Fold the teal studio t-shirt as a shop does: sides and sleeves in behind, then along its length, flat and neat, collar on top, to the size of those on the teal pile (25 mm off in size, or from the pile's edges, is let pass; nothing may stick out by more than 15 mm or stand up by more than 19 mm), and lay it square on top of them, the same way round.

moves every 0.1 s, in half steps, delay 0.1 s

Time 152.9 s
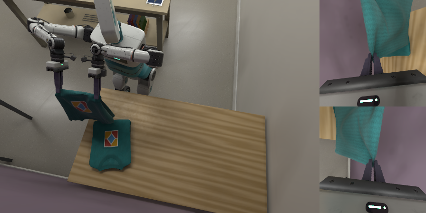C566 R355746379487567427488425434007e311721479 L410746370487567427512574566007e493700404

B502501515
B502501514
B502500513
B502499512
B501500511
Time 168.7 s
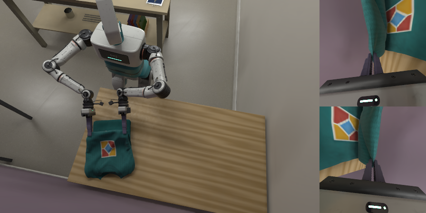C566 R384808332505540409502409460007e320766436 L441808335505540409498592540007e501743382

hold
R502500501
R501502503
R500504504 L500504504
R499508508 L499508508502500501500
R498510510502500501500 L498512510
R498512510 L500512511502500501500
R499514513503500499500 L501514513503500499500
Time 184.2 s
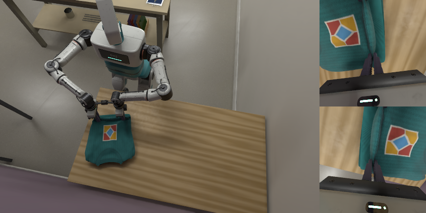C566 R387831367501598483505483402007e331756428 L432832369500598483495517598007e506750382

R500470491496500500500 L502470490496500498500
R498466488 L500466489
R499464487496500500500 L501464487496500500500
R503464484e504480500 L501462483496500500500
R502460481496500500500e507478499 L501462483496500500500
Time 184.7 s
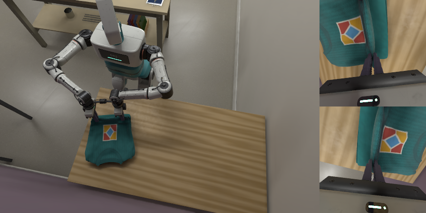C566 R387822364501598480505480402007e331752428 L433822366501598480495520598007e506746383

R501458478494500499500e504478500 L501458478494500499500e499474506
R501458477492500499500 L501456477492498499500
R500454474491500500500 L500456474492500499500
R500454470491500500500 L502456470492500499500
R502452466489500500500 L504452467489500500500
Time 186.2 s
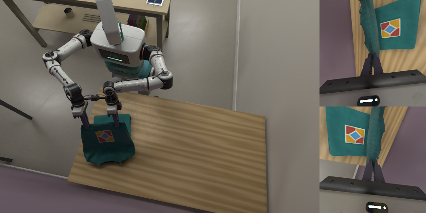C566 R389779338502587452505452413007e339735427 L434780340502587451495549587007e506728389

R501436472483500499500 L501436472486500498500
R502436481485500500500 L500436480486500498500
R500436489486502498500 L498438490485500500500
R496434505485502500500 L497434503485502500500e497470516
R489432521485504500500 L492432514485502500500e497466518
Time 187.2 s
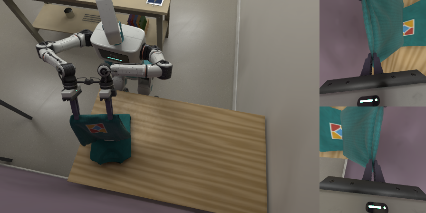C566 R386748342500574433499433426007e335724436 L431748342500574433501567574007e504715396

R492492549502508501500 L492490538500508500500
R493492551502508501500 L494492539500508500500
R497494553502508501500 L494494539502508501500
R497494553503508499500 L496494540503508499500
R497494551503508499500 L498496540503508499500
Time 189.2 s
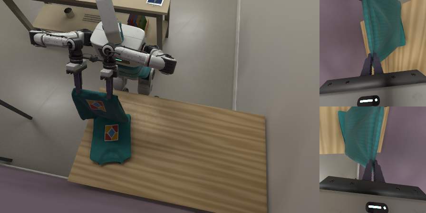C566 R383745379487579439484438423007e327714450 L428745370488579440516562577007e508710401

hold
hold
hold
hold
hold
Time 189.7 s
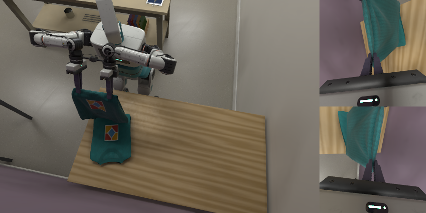C566 R383745379487579439484438423007e327714450 L428745370488579440516562577007e508710401

hold
hold
hold
hold
hold
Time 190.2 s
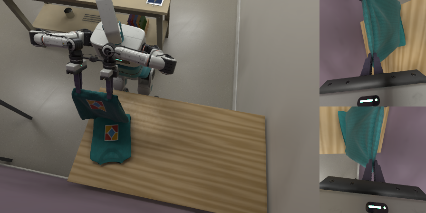C566 R383745379487579439484438423007e327714450 L428745370488579440516562577007e508710401

hold
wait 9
B497500500
B488500500
R501498503 B473500500
B458500500
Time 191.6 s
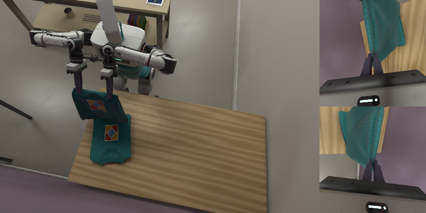C566 R384745380487579440484438423007e327714452 L428745371488579440516562577007e509710403

B449500500
B446500500
L500500500 B448500500
B456500500
B468500500
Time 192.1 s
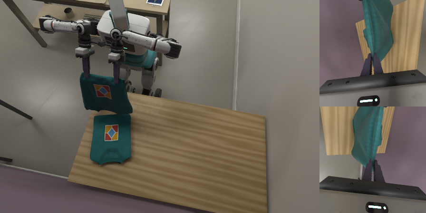C566 R391745404487579439484438423007e335714478 L436745395488579439516562577007e517710428

B484500500
B497500502
B502500506
B502500513
B501500520
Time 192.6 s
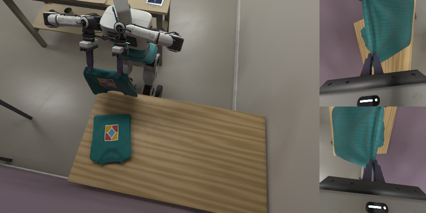C566 R395745415488579439485438423007e338714485 L440745406488579439515562577007e520710437

B500500527
B499500534
L502500501 B500500540
R502498501 B500500545
B500500550
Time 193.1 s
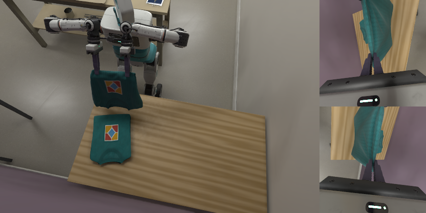C566 R408745410495579438494438422007e343714473 L453745406495579438506562578007e529710446

B500500556
R502500501 L502500501 B501500561
B501500565
B501500569
B501500572
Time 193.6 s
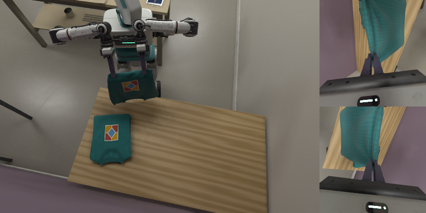C566 R434745404508579439511438422007e357714451 L479745410509579439489562578007e544710466

B501500575
B501500578
L502498501 B501500580
B501500581
B501501582
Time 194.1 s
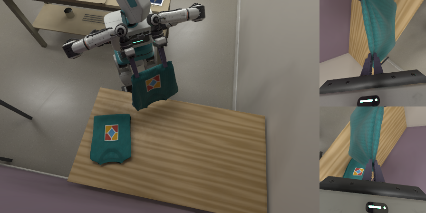C566 R469745405526579444533438429007e381714428 L510745424526579444467562571007e557711497

B501501583
B500500582
B500500581
B501500580
B501500578
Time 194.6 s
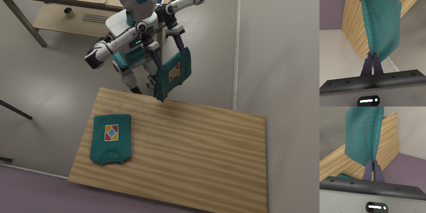C566 R505745418542579455554438443007e415714412 L538745449542579455446562557007e559711533

B501500575
B501500572
B501500569
B501500566
B501500561
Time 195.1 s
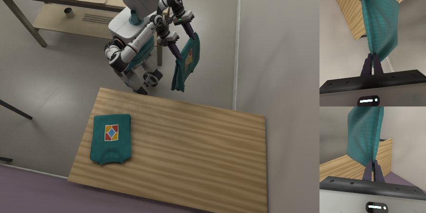C566 R532745439553579469568438461007e447714407 L555745478553579469432562540007e551711564

L498500499 B500500556
B500500551
B500500545
B501500539
L501500498 B501500533
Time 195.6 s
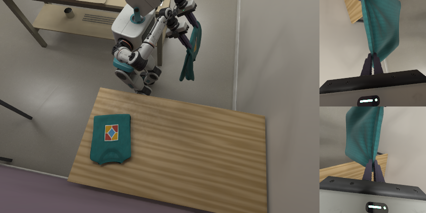C566 R548745459559579480575438476007e471714410 L562745502559579481425562524007e540710585

B500500527
R499498497 B500500521
B500500514
R499500497 L499500497 B500500507
B503500502
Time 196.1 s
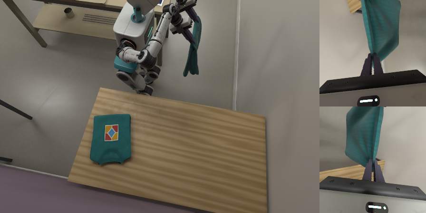C566 R553745468560579486577438483007e482714412 L563745513560579487423562517007e534710594

B512500500
B524500500
B537500500
B547500500
B555500501
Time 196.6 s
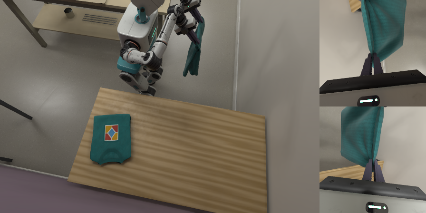C566 R562745466561578487577438484007e492714409 L572745510561578487423562517007e543710591

B559500501
L502500501 B562500501
B561500500
B558500500
B552500500
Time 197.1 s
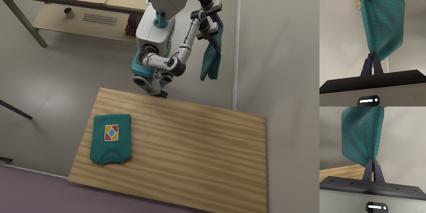C566 R594745456560579487577438484007e523714400 L604745501560579487423562517007e574710581

B544500501
B534500501
B523500500
B510500499
B501500497
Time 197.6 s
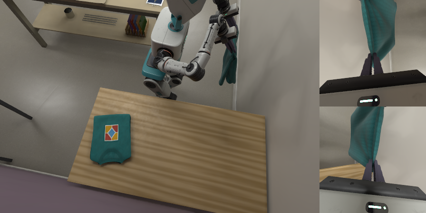C566 R616745449560579487577438484007e545714393 L626745494560579487423562517007e595710575

B499500492
B500500484
B500500477
L502500496 B501500470
B501500463
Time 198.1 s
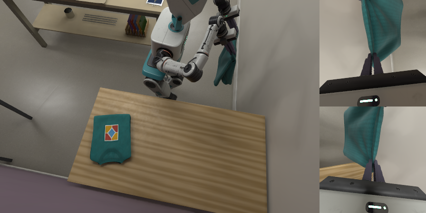C566 R614745445560579484576438480007e540714392 L625745489560579485424562520007e599710571

B501500457
R499500497 B501500451
B501500445
B501500440
B501500436
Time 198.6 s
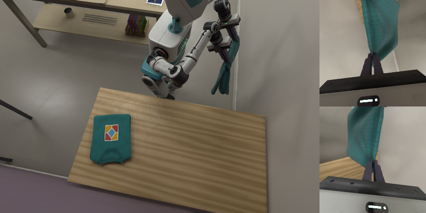C566 R602745427556578474571438467007e521714387 L621745468556579474429562533007e610710553

B501500431
R498500499500502500500 L498500499500502500500 B501500427
B501500425
B501500423
B500500420
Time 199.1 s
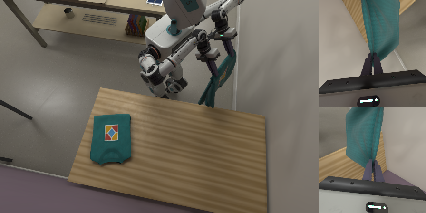C566 R579745404547579460560438449007e490714388 L609745439547579460440562551007e621710524

B501500418
B501500418
B501500419
B501500419
B501500420
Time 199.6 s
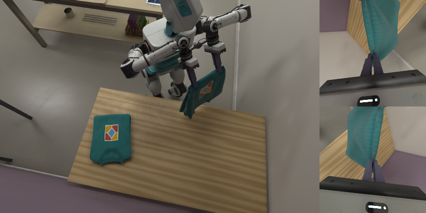C566 R546745387532579447541438433007e456714400 L585745411532579448459562567007e623710488

B501500422
B501499425
B501499428
B501500432
B501501436
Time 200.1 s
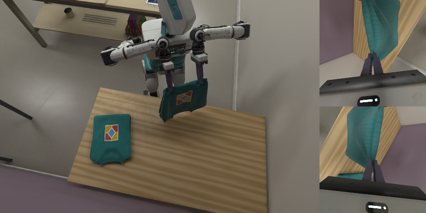C566 R514745381517579440521438424007e429714419 L558745393517579441479562576007e614710455

R502498501 B500500440
B500500445
B501500452
R502500501 B501500458
L503500499 B501500464
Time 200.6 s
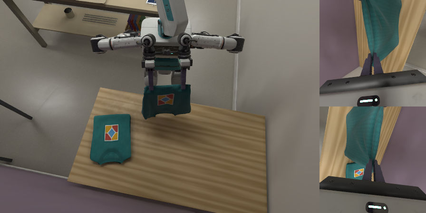C566 R484745384501578438502438422007e413714439 L530745385502579438498562579007e602710432

B500500470
B500500477
R501500498 L502500501 B500500484
R503500499 L504500500 B500500492
R503500499
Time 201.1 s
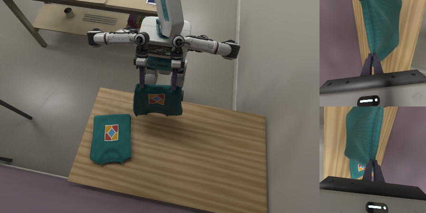C566 R473745387495578438493438422007e408714449 L518745383495579439507562578007e594710423

hold
L499498502500500500500
hold
hold
L500500500
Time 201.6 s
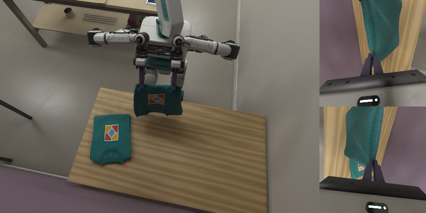C566 R473745386494579438493438422007e408714450 L518745383495579439507562578007e594711423

hold
hold
hold
hold
hold
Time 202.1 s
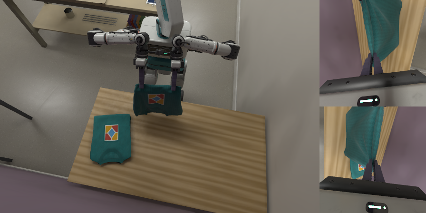C566 R473745387494579438493438422007e408714450 L518745383495579439507562578007e594711423

hold
hold
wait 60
R502500505503500499500 L501500503503500499500
R503502508505500498500 L503502508504500500500
R503504512507500499500 L504504511504502500500
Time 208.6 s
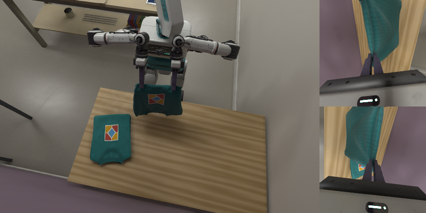C566 R473745387495579439493439421007e408714450 L518745383495579439507561579007e594711423

R506504516507502499500 L505504513507502499500
R507504518509502500500 L506506516510502498500
R508506523511502500500 L507506518512502498500
R509508526512502498500 L508508521512502498500
R510508528513502499500 L509508524513504499500
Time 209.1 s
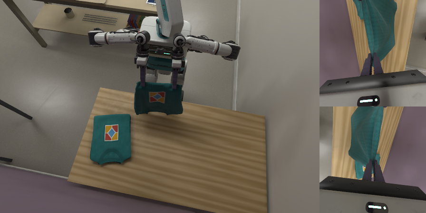C566 R474746391494584446492445417006e410713449 L519746387495584446508555583007e595711422

R510510528514504497500 L509508526514504497500
R511510531514504497500 L510510526516502498500
R510512533516504498500 L510514528516502498500
R511514535516504498500e509486508 L511514531516504498500
R512514538516502498500e505478518 L512514533517504496500e507500503
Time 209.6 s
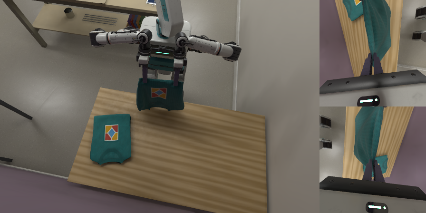C566 R477749400495590458488457410006e412713447 L522749394495590458511543590007e597713422

R508514541516502498500e505486509 L511514535517502496500e509492510
R508516541519504497500e503498499 L508516536517502496500e509490515
R508518541519504497500e503502497 L508518536517504496500e508496508
R510516543516502498500 L507516538516504498500e506502501
R510516548514502497500 L508516543516502498500e507504499
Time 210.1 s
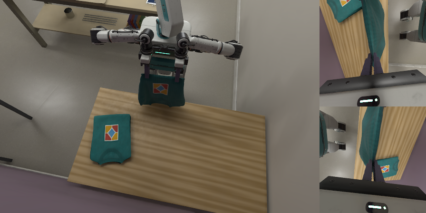C566 R480754411496596473485472405006e413710449 L525754404496596472515528595007e599712424

R509518550514502497500 L509518545516502498500
R509518550514502497500 L509518545514502497500
R509518545514504497500 L510518543514502497500
R508520543514504497500 L508518541514502497500
R507522538514502497500 L506520535514502497500
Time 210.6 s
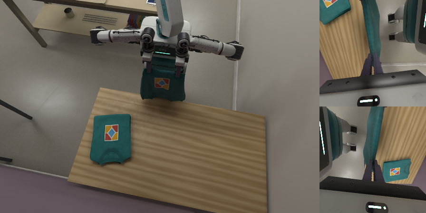C566 R482758423497599484483484403006e413710449 L527758415497599485517516597007e601713424

R507522529514500497500 L503522528512502497500
R505522519512500497500 L503524519512502497500
R503524514512500497500 L503524512512500497500
R500526509512500498500e496512494 L503526508512500498500e504510495
R500528504510500498500 L501528507512500498500
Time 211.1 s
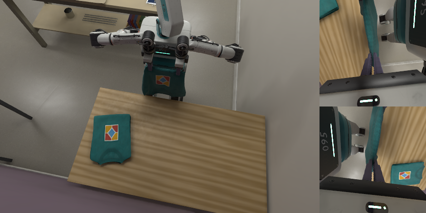C566 R484764431500600496481496402006e412714446 L528764423500600496519504598007e601716422

R502528505510500498500 L502528505510500498500
R500528504509500500500 L500528504507500499500
R501528503507500499500 L501528503507500499500
R501526503505500498500 L501526503507500499500
R499522502505500498500 L499522502
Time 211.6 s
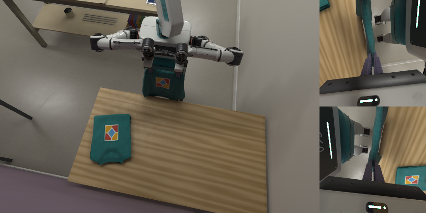C566 R484773433501600506481506402006e411718444 L529773424501600506519494598007e602720419

R500518500504500500500 L500518500504500500500
R500514500504500500500 L500514500504500500500
R500512500 L500512500504500500500
hold
hold
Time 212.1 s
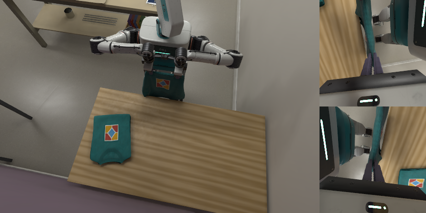C566 R484778433502599510481510402006e410721442 L529778424502599510519490598007e602723417

hold
hold
hold
R498502495502500501500 L499502493
R498506488 L497506488
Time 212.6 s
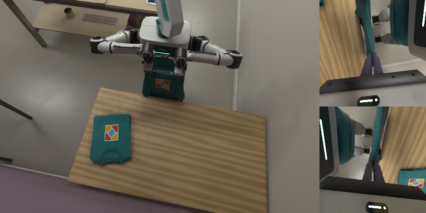C566 R484778433502599510481510402006e410721442 L529778424502599510519489598007e602723417

R496508483 L496508483
R495508481503500499500 L497508481503500499500
R496510479 L496508479
R496512474e502504496 L495510476
R496512474502500501500 L496514474503500499500
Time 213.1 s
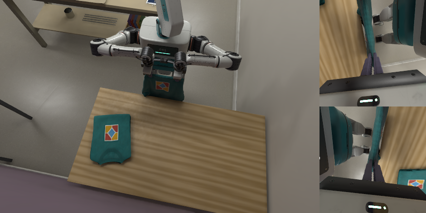C566 R483780428502599512481512403006e410724440 L528780420502599512518488598007e600725416

R494514473503500499500 L495514472e494506493
R493518471 L494516469e494506493
R494518469 L494518469502500501500e492508492
R495522467502500501500 L494522469
R495524467 L495524467
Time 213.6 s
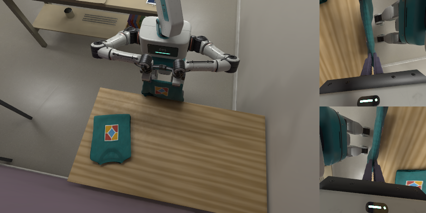C566 R482785420503599513481513403006e410727438 L526785412503599514518486597007e598727413

R493526466 L493528466
R493530466 L493530466501500498500
R493534466501500498500 L493532466
R494536465 L494534465
R494536465500500500500 L495538465
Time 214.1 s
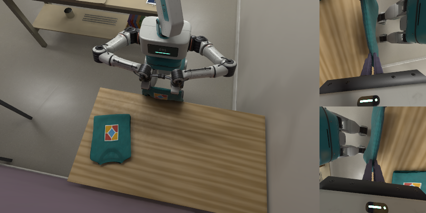C566 R480793411503599515481515403006e411733435 L524793402503599515518485597007e595732410

R494538465e509516489 L493540466502500501500
R494540465e509516489 L492538464
R492540464500500500500e507522488 L493538462
R493538462e510522487 L493540462
R493538462e512520488 L493540462
